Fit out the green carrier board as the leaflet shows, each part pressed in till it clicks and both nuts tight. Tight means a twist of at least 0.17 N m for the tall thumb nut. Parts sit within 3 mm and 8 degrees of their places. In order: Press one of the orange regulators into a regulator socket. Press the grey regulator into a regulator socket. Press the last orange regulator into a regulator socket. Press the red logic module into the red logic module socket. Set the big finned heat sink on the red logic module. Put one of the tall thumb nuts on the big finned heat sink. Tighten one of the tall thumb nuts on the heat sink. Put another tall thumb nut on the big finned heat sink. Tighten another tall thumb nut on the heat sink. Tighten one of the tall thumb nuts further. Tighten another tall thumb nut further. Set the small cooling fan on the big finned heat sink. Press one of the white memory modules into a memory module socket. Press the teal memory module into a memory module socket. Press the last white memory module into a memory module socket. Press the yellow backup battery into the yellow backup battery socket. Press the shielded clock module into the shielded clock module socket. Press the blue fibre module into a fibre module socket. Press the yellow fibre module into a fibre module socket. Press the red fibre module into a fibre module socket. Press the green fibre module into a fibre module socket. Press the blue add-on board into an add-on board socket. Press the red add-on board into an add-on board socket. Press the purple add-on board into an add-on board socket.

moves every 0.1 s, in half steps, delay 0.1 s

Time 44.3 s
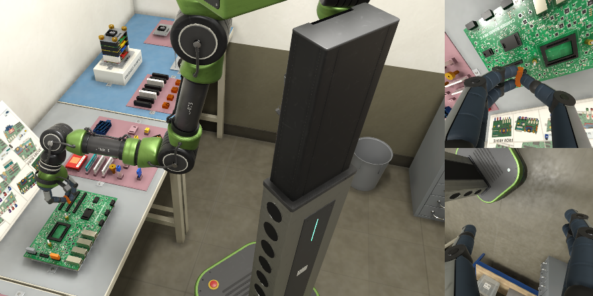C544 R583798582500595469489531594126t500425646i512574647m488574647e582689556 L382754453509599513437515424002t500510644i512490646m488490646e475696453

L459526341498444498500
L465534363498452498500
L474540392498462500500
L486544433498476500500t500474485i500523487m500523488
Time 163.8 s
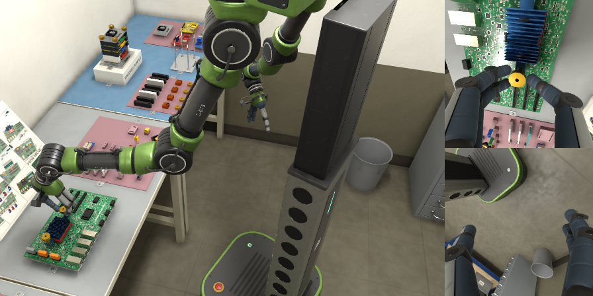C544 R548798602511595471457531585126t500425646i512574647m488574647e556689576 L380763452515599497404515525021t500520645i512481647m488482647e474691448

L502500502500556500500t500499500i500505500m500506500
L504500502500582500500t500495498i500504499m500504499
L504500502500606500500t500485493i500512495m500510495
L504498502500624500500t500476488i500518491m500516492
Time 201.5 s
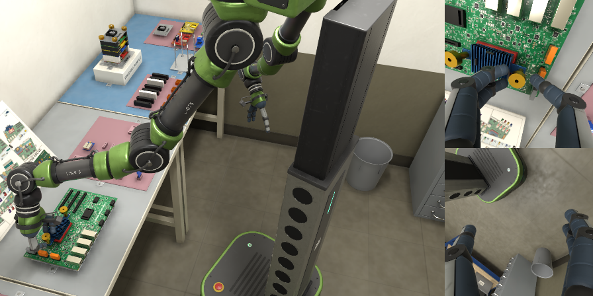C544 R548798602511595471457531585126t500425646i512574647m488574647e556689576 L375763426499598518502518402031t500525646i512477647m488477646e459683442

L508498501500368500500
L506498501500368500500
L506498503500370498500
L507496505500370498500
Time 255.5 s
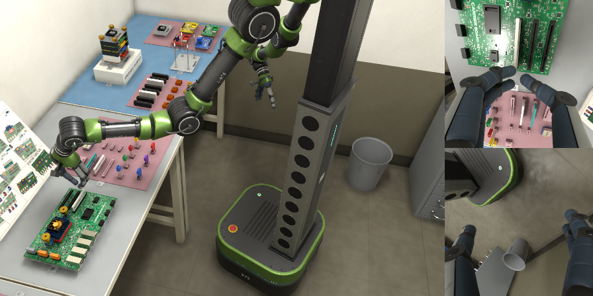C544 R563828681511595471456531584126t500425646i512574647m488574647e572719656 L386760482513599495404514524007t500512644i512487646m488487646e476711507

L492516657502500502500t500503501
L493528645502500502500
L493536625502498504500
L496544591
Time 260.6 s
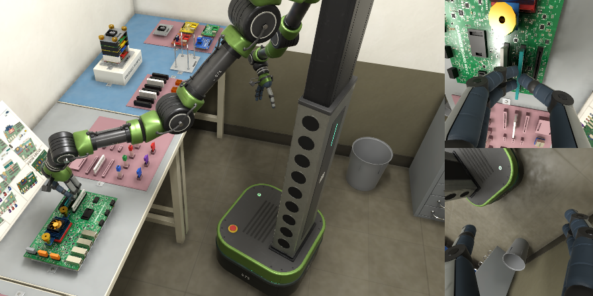C544 R563828681511595471456531584126t500425646i512574647m488574647e572719656 L380767470513599498404514523000t500507644i512493646m488493646e468703501

L504538502t500466475i500529482m500530482
L504542502
L504540502
L504538500
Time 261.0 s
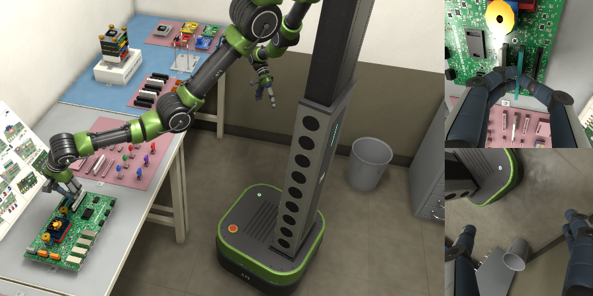C544 R564828682511595471456531584126t500425646i512574647m488574647e572719657 L380769470513599498404513523000t500506643i512492646m488492646e468703501

hold
hold
hold
L506522499t500483490i500516493m500517493
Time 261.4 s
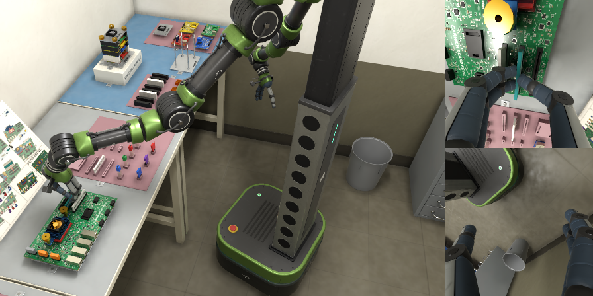C544 R564828682511595471456531584126t500425646i512574647m488574647e572719656 L380769470513599497404513523000t500506642i512491645m488491646e467702501

L506508499t500501500i500501500m500501500
L504502500t500501500i500499500m500499500
L504492500t500502500i500498500m500498500
L506476503i500498500m500498500
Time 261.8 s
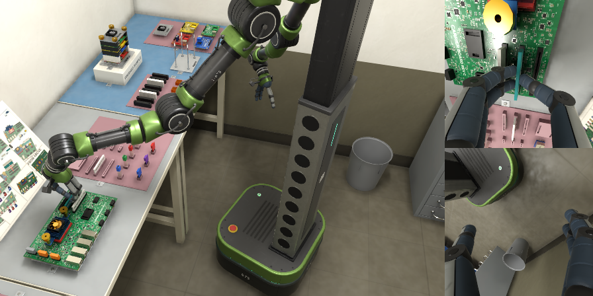C544 R563828681512595471456531584126t500425646i512574647m488574647e572719656 L380769470514599498404514523002t500508643i512489646m488489646e468703501

L509462511
L514456541t500501500
L521462574500500502500t500502501i500499500m500498500
L526476612t500504502i500498500
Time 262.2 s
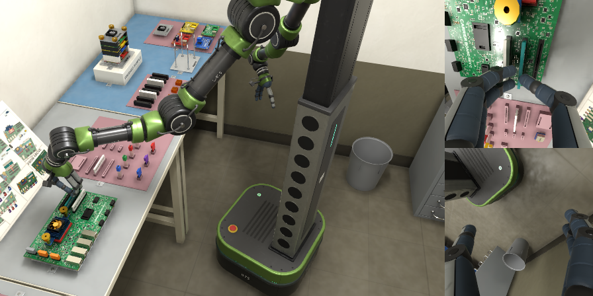C544 R563828681511595471456531584126t500425646i512574647m488574647e572719656 L381763474513599498404514523005t500510643i512488646m488488646e470705503

L532490634500500502500t500504502m500498500
L535504645500500502500t500504501
L537514643500500502500t500503501i500499501
L534526629500500502500
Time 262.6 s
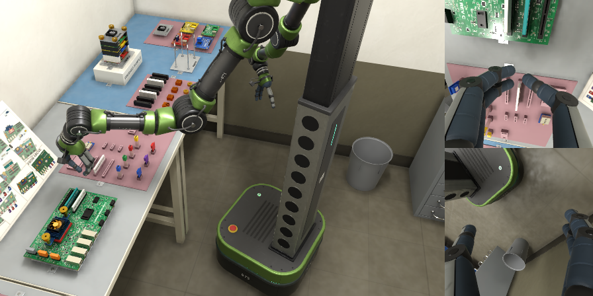C544 R563828681512595471456531584126t500425646i512574647m488574647e572719656 L386762497512599498404512523011t500514645i512486646m488486646e479714514

L528534608500500502500
L521542576
L512544547
L508544521
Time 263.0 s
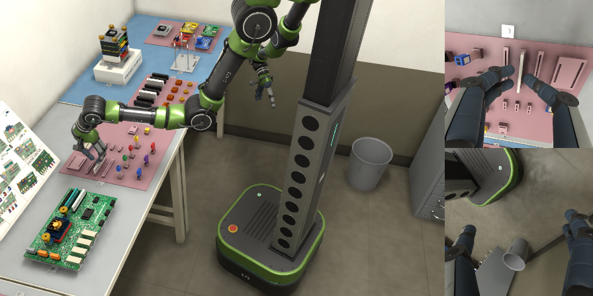C544 R563828681511595471456531584126t500425646i512574647m488574647e572719656 L391768515511599497403511523013t500515645i512485647m488486646e487719522

L503536508
L504524500
hold
hold
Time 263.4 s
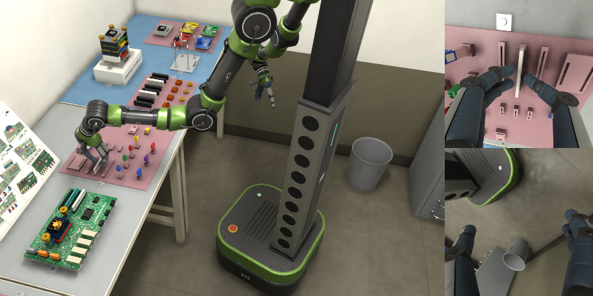C544 R563828681511595471456531584126t500425646i512574647m488574647e572719656 L391774517511599498403511523013t500515645i512485647m488486646e488720523

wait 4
L500500498
hold
hold
hold
Lt500497500i500505499m500504500
Lt500496500i500506500
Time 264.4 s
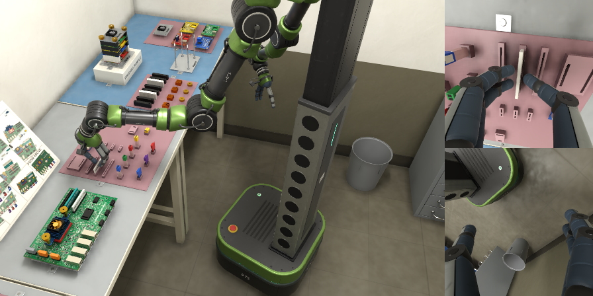C544 R563828681511595471456531584126t500425646i512574647m488574647e572719656 L391774517511599498403511523013t500515645i512485647m488486646e488720523

Lt500496500m500505500
Lt500496500i500505500m500505500
Lt500496500i500506500m500505500
Lt500501500i500501500m500505500
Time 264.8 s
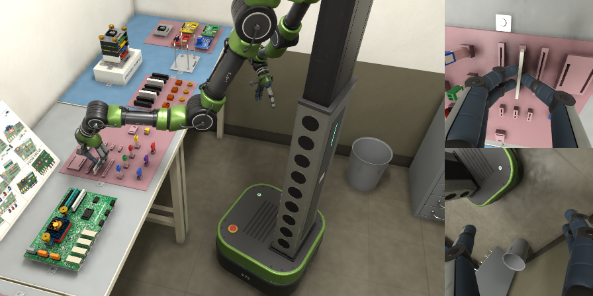C544 R563828681511595471456531584126t500425646i512574647m488574647e572719656 L391774517511599498403511523003t500511645i512491647m488491647e488720523

Lt500486493i500511494m500510495
L502494498t500472482i500522487m500521488
L499474494t500463473i500529482m500528482
L496452482i500529482
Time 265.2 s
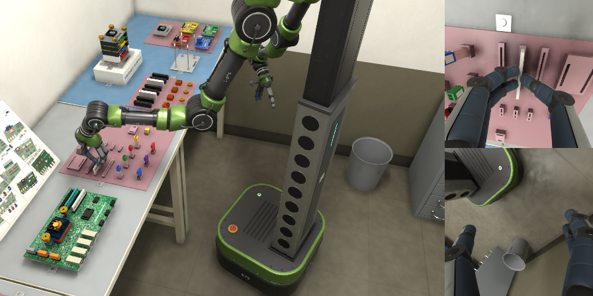C544 R563828681511595471456531584126t500425646i512574647m488574647e572719656 L391774517511599498403511523000t500509644i512493646m488493646e488720523

L483432449t500466476
L468426411500500498500
L453432376500500496500m500528482
L447446354
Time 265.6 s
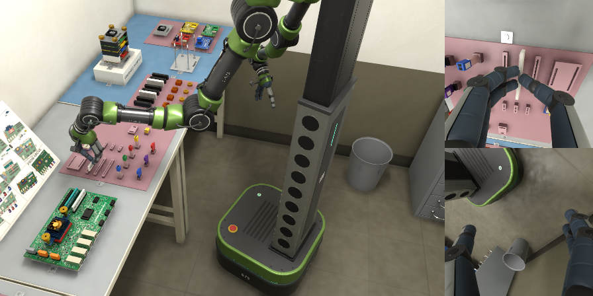C544 R563828681511595471456531584126t500425646i512574647m488574647e572719656 L389764509511599498403511523000t500508643i512493646m488493646e484718520

L444466346498500496500
L446484352498500496500
L457506379498500496500
L470522410
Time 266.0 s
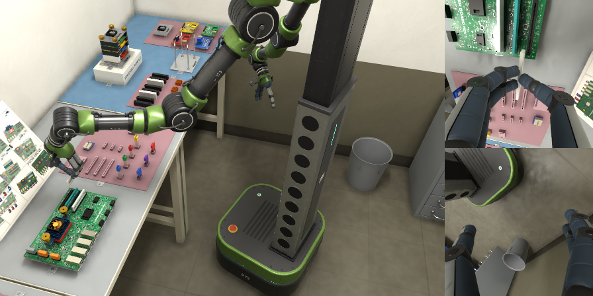C544 R563828681511595471456531584126t500425646i512574647m488574647e572719656 L378758483514599497404514523000t500508643i512493646m488493646e469706508

L485534449
L494536476
L499526494
hold
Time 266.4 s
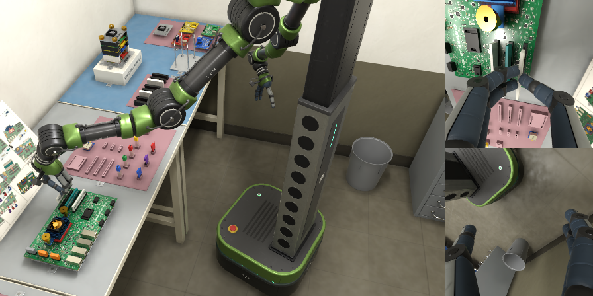C544 R563828681511595471456531584126t500425646i512574647m488574647e572719656 L374763471516599497404516523000t500508643i512493646m488493646e462698501

hold
Lt500467477
hold
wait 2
L504496502
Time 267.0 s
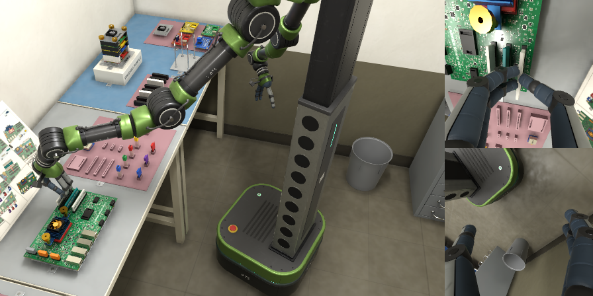C544 R563828681511595471456531584126t500425646i512574647m488574647e572719656 L374765471515599496404515523000t500508643i512493646m488493646e462698501

hold
hold
L504498502
hold
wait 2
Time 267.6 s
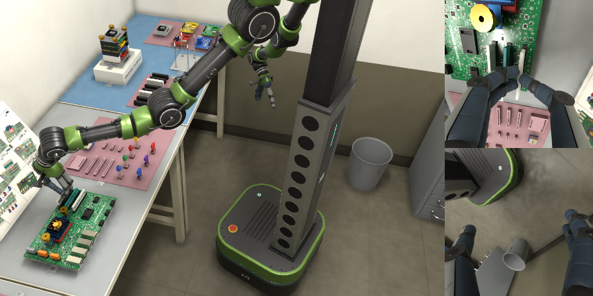C544 R563828681511595471456531584126t500425646i512574647m488574647e572719656 L374765471515599496404515523000t500508643i512493646m488493646e463698501

L502500500
L502502500500500502500
L502506500
L504508500
L504510500
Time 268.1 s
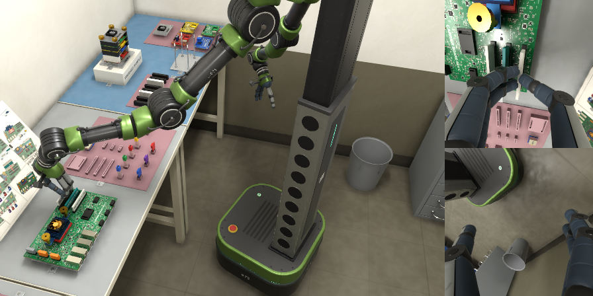C544 R563828681511595471456531584126t500425646i512574647m488574647e572719656 L374766471514599496404515523000t500508643i512493646m488493646e463698501

L502510500
L502510500
Lt500468478i500530481m500529481
hold
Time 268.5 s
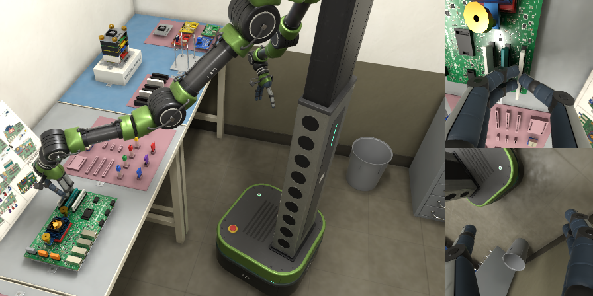C544 R563828681511595471456531584126t500425646i512574647m488574647e572719656 L374767471514599496404515523000t500508643i512493646m488493646e462698501

hold
L504516500
L504524500
L504532502
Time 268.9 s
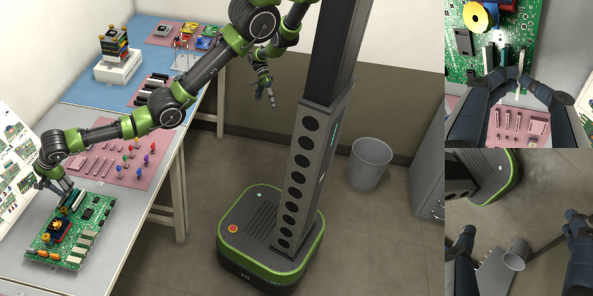C544 R563828681511595471456531584126t500425646i512574647m488574647e572719656 L374767471514599496404514523000t500508643i512493646m488493645e462698501

L504538502
L504540502t500467477i500529482m500528484
L504540502
hold
